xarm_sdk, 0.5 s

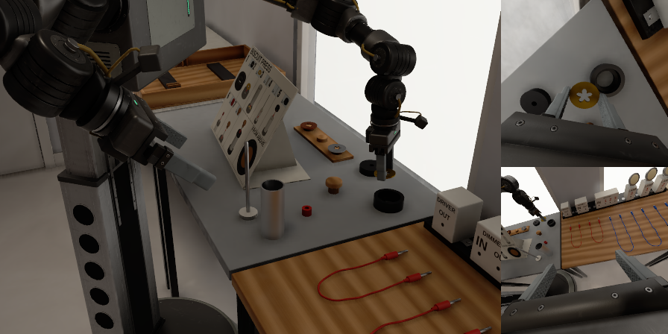R 395 -498 414, 53 51 -68, 67 -74 -4, 110. L 601 180 71, 9 -1 -100, -17 -99 0, 53. Base. Camera 689 -1084 748, -30 83 -47, 95 32 -2
right.set_servo_cartesian([395.2, -498.3, 413.8, -176.9, -47.2, 39.9])
right.set_gripper_position(850)
left.set_servo_cartesian([600.7, 179.8, 70.8, -179.8, -5.4, -9.9])
left.set_gripper_position(406)
base.move(0.0, 0.0, 0.0)

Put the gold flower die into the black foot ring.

right.set_servo_cartesian([394.9, -498.9, 413.5, -176.8, -47.3, 39.9])
left.set_servo_cartesian([621.4, 127.6, 51.8, -180.0, 0.1, -7.3])
left.set_gripper_position(330)
base.move(-0.1, 0.0, 0.0)
